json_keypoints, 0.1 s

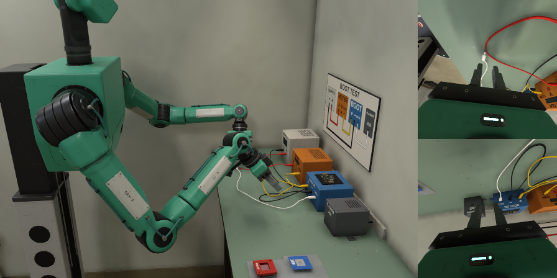R 658 -33 952, 66 0 -75, -1 100 0, 29. L 598 392 874, -6 -46 -89, 98 -18 3, 24. Base. Camera 363 -1129 1530, 6 94 -34, 100 -7 -2
{"right": {"points": [578.8, -33.2, 1042.3, 658.2, -57.2, 952.2, 657.8, -8.1, 952.2]}, "left": {"points": [604.9, 446.7, 980.6, 619.1, 388.0, 874.6, 576.2, 395.9, 873.4]}, "base": [0.0, 0.0, 0.000]}

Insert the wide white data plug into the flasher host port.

{"right": {"points": [579.3, -33.3, 1042.3, 658.6, -57.5, 952.1, 658.2, -8.4, 952.0]}, "left": {"points": [611.5, 469.1, 969.1, 618.7, 403.8, 866.3, 576.4, 414.2, 866.0]}}
